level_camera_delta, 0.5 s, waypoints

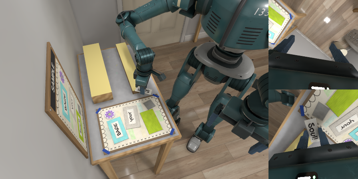R 32 656 500, 1 100 0, -31 0 -95, 31. L 260 460 185, 0 100 0, 74 0 -67, 110. Base. Camera 728, -2 80 60, 100 2 0

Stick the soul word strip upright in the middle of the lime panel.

R520518411500565500491 L500500500 B500500500
